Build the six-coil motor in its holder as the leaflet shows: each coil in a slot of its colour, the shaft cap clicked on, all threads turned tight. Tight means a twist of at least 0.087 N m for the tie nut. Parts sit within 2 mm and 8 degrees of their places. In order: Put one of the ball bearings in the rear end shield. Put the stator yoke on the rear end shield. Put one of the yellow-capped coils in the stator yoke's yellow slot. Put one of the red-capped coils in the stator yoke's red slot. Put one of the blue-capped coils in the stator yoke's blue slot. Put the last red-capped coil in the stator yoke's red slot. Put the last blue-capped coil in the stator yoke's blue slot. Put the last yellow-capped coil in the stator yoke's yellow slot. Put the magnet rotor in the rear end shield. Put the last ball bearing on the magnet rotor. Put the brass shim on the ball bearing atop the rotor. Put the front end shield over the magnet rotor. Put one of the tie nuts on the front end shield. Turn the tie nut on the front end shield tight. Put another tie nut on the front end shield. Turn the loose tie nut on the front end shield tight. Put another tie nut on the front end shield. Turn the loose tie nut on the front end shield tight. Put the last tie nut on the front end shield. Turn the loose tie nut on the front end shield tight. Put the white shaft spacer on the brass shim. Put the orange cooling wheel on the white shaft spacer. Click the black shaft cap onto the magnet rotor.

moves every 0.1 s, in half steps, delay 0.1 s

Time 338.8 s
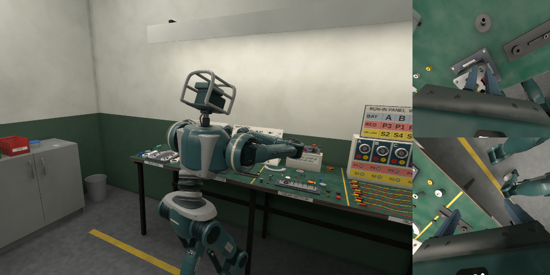C513 R555621572502600500416502446100e611576526 L537632638500600500534500406017e463572646

L500502500498392499500
L500500500496392499500
L500500500497394497500e498498501
L500500500498400499500
L500502500500436500500
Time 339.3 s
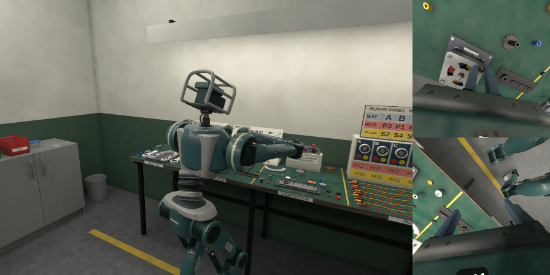C513 R555621572502600500416502446100e611576526 L537632638500600499599500485017e462572646

L501506498
L500506500500496500500
hold
L500500500
L501500498500500500483
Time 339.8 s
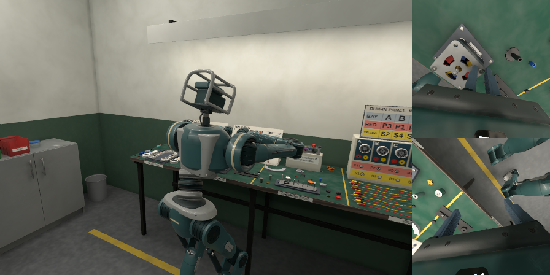C513 R555621572502600500416502446100e612576526 L537633638500600500599500513017e463572646

hold
L500500500
hold
L500500500500508500500
L500500500500544500500
